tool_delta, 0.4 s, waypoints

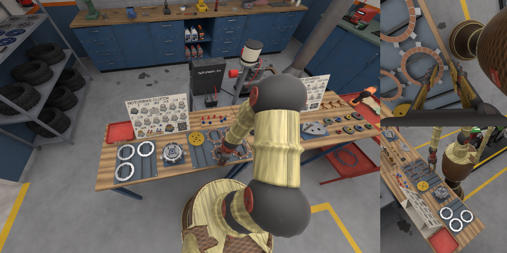R 210 908 332, 0 100 0, -20 0 -98, 36. Base. Camera 926, 0 83 56, 100 0 0

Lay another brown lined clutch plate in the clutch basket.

R500500500500500498484
